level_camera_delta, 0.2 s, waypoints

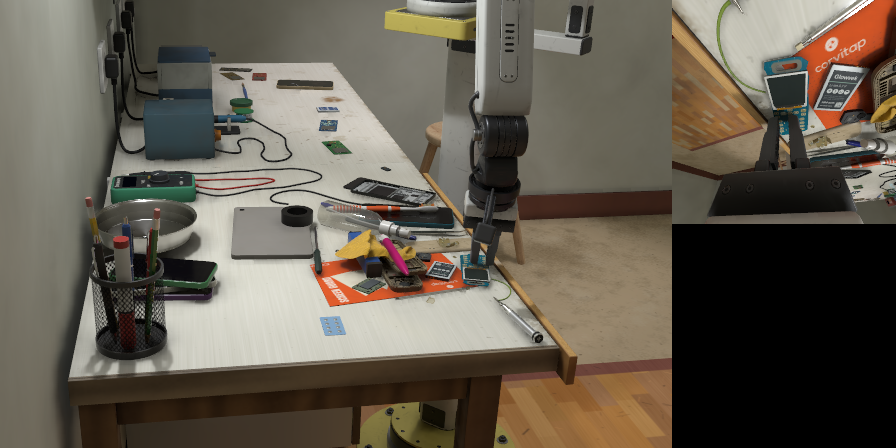R 222 501 1114, -2 98 18, -99 -4 11, 11. Camera 520, 1 38 92, 100 -3 0

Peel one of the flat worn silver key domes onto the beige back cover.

R500503500
